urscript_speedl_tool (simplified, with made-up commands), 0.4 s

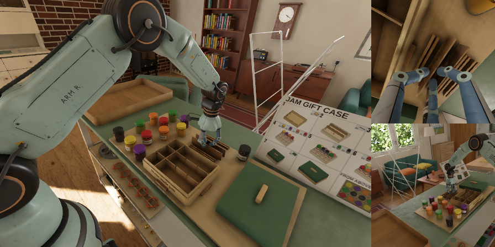R 112 473 569, 0 100 0, 69 0 73, 20, tips 0 -18 146, 16 9 146, -16 9 147. Base. Camera 533, 2 55 84, 100 -4 0

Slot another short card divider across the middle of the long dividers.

speedl(in_tool([0.000, 0.000, 0.019, 0.00, 0.00, 0.00]), a=5)
rq_move(219)
set_thumb([0.000, 0.000, 0.000])
set_index([0.000, 0.000, 0.000])
set_middle([0.000, 0.000, 0.000])
set_base([0.000, 0.000, 0.000])
